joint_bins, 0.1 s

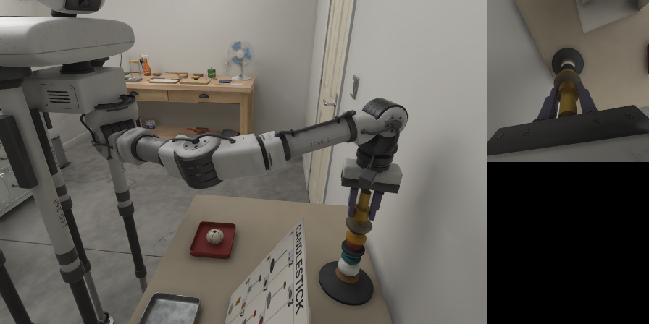R joints 38 95 -76 55 86 -104 -65, 888 -122 228, 0 0 -100, -99 13 0, 34. Torso joints 665. Base. Camera 695 -685 617, -13 89 -44, 99 14 0

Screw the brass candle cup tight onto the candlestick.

128 129 128 128 129 129 172 57 126 128 128 128
